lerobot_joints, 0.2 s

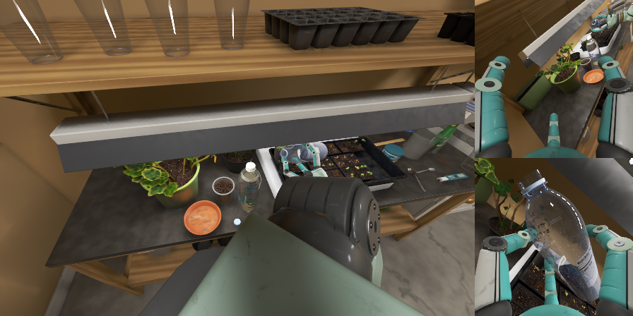R joints -33 -7 71 122 123 -34 11, 167 -574 254, 84 -53 13, -54 -83 14, 75, tips 0 -40 146, 48 33 146, -37 10 145. L joints 83 53 -97 87 -17 64 147, 523 126 391, 0 -100 -7, -100 0 -5, 142, tips 0 82 147, 71 -41 147, -71 -41 147. Torso joints 480. Camera 69 -66 719, 40 -58 -71, -82 -57 0
{"right_j1.pos": -33.1, "right_j2.pos": -7.3, "right_j3.pos": 70.9, "right_j4.pos": 121.7, "right_j5.pos": 123.4, "right_j6.pos": -34.4, "right_j7.pos": 10.9, "right_grip.pos": 53, "right_thumb_x.pos": 0.0, "right_thumb_y.pos": -39.7, "right_thumb_z.pos": 146.2, "right_index_x.pos": 48.1, "right_index_y.pos": 32.5, "right_index_z.pos": 146.3, "right_middle_x.pos": -36.6, "right_middle_y.pos": 10.5, "right_middle_z.pos": 145.0, "left_j1.pos": 82.6, "left_j2.pos": 53.3, "left_j3.pos": -96.6, "left_j4.pos": 87.5, "left_j5.pos": -17.3, "left_j6.pos": 64.3, "left_j7.pos": 146.9, "left_grip.pos": 100, "left_thumb_x.pos": 0.0, "left_thumb_y.pos": 82.0, "left_thumb_z.pos": 146.6, "left_index_x.pos": 71.1, "left_index_y.pos": -41.0, "left_index_z.pos": 146.5, "left_middle_x.pos": -71.1, "left_middle_y.pos": -41.0, "left_middle_z.pos": 146.5, "t1.pos": 480.5}

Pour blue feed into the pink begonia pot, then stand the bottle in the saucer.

{"right_j1.pos": -33.0, "right_j2.pos": -7.3, "right_j3.pos": 71.0, "right_j4.pos": 121.7, "right_j5.pos": 123.4, "right_j6.pos": -34.6, "right_j7.pos": 10.6, "right_grip.pos": 42, "right_thumb_x.pos": 0.0, "right_thumb_y.pos": -32.7, "right_thumb_z.pos": 144.5, "right_index_x.pos": 27.1, "right_index_y.pos": 14.6, "right_index_z.pos": 144.3, "right_middle_x.pos": -25.9, "right_middle_y.pos": 14.7, "right_middle_z.pos": 143.8, "left_j1.pos": 82.6, "left_j2.pos": 53.3, "left_j3.pos": -96.6, "left_j4.pos": 87.5, "left_j5.pos": -17.3, "left_j6.pos": 64.3, "left_j7.pos": 146.9, "left_grip.pos": 100, "left_thumb_x.pos": 0.0, "left_thumb_y.pos": 82.0, "left_thumb_z.pos": 146.6, "left_index_x.pos": 71.1, "left_index_y.pos": -41.0, "left_index_z.pos": 146.5, "left_middle_x.pos": -71.1, "left_middle_y.pos": -41.0, "left_middle_z.pos": 146.5, "t1.pos": 480.5}
